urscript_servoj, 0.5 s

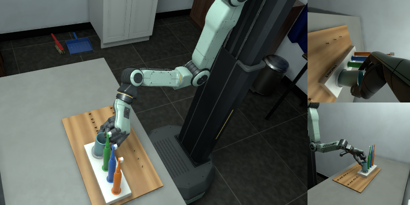R joints -1 -1 111 38 -67 -104, 598 122 961, 72 -3 -70, 4 100 0, 33, tips 19 21 149, 19 92 150, 8 54 76, -13 52 68. Torso joints 749. Camera 814 651 1836, -41 -53 -74, -87 47 15
servoj([-0.0138, -0.0240, 1.9375, 0.6666, -1.1766, -1.8115])
rq_move(182)
set_thumb([0.019, 0.021, 0.149])
set_index([0.019, 0.092, 0.150])
set_middle([0.008, 0.054, 0.076])
set_ring([-0.013, 0.052, 0.068])
set_torso([0.749])

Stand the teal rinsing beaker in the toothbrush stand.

servoj([-0.0076, 0.0777, 1.8735, 0.6408, -1.3285, -1.6922])
rq_move(215)
set_thumb([0.020, 0.032, 0.147])
set_index([0.021, 0.080, 0.149])
set_middle([0.008, 0.053, 0.076])
